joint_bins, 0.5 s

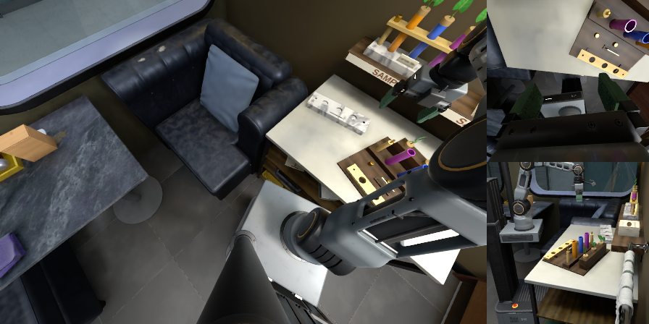R joints 9 11 94 0 75 -9, 484 -65 325, 0 0 -100, 0 -100 0, 94. Torso joints 499. Base. Camera -10 193 701, 33 17 -93, 47 -88 0

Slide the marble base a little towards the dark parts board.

128 128 128 128 128 128 255 128 146 126 84
